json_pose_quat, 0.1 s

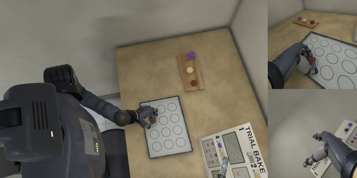R 556 -247 369, 81 56 17, 55 -83 11, 96, tips 15 -12 123, 21 106 124, 4 106 125, -13 107 122, -28 104 102. L 366 75 18, 29 -39 -88, -73 -68 6, 16, tips 17 -22 106, 18 -61 108, 6 -43 70, -10 -41 62, -21 -40 56. Camera 320 -185 1091, -1 40 -92, 95 -27 -12
{"right": {"position": [0.556, -0.247, 0.369], "rotation": [0.188, -0.602, -0.225, -0.743], "gripper": 0.096, "thumb": [0.015, -0.012, 0.123], "index": [0.021, 0.106, 0.124], "middle": [0.004, 0.106, 0.125], "ring": [-0.013, 0.107, 0.122], "little": [-0.028, 0.104, 0.102]}, "left": {"position": [0.366, 0.075, 0.018], "rotation": [0.126, 0.892, -0.376, 0.215], "gripper": 0.016, "thumb": [0.017, -0.022, 0.106], "index": [0.018, -0.061, 0.108], "middle": [0.006, -0.043, 0.070], "ring": [-0.010, -0.041, 0.062], "little": [-0.021, -0.040, 0.056]}}

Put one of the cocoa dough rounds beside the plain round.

{"right": {"position": [0.556, -0.246, 0.370], "rotation": [0.187, -0.602, -0.226, -0.743]}, "left": {"position": [0.361, 0.072, 0.007], "rotation": [0.130, 0.892, -0.379, 0.211], "gripper": 0.014, "index": [0.018, -0.059, 0.107]}}
